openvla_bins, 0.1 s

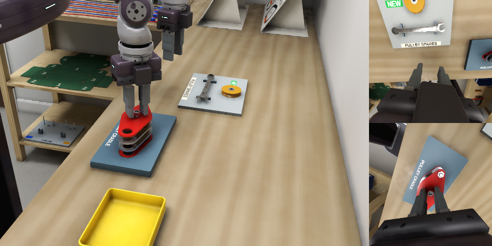R -104 -30 867, -5 86 51, 90 -18 39, 22. L -31 -189 1068, -5 85 52, -45 45 -77, 40. Base. Camera 517, 4 -85 -52

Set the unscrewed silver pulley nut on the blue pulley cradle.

128 128 128 128 120 123 0 128 128 128 128 128 128 109 128 128 128
